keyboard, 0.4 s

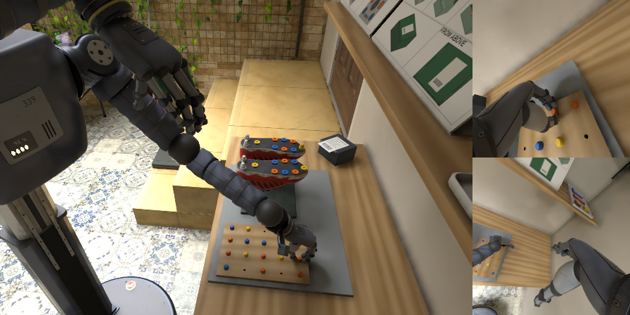R -106 230 415, 0 100 0, 89 0 -45, 96, tips 15 -12 123, 21 106 124, 4 106 125, -13 107 122, -28 104 102. L 196 806 542, 0 100 0, -100 0 -9, 13, tips 15 -32 125, 23 -60 126, 6 -61 125, -10 -40 66, -21 -39 59. Base. Camera 843, 0 61 79, 100 0 0

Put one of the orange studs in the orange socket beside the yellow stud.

L> x13 thumb 0 -1 0 index 0 3 0 middle 0 5 0
